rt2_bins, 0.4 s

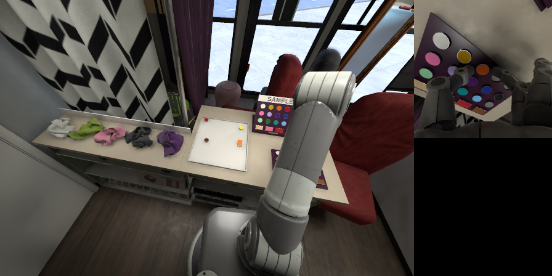R 531 -310 37, 1 -1 -100, 49 -87 1, 37, tips 0 -32 176, 30 112 167, 0 28 178, -30 113 166. Base. Camera 16 164 771, 62 6 -78, 10 -99 0

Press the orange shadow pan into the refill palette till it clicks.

0 141 105 136 120 124 130 191 128 129 128 128 136 121 128 129 128 128 135 123 128 128 128
